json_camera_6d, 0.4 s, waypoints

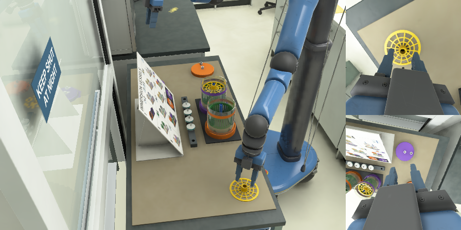R -101 -417 1545, -17 82 55, -44 -56 70, 34. L 259 229 1211, -5 87 50, -87 -28 40, 44. Base. Camera 1026, -5 -77 -64
{"right": {"position": [-0.101, -0.417, 1.545], "rotation": [-0.884, 0.120, -0.451, -0.435, -0.562, 0.703], "gripper": 0.034}, "left": {"position": [0.259, 0.229, 1.211], "rotation": [-0.482, 0.417, -0.770, -0.875, -0.278, 0.397], "gripper": 0.044}, "base": [0.000, 0.000, 0.000]}

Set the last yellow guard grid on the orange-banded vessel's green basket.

{"right": {"position": [-0.101, -0.417, 1.545], "rotation": [-0.884, 0.120, -0.451, -0.435, -0.562, 0.704], "gripper": 0.034}, "left": {"position": [0.260, 0.256, 1.231], "rotation": [-0.482, 0.417, -0.770, -0.875, -0.278, 0.397], "gripper": 0.044}, "base": [0.000, 0.000, 0.000]}
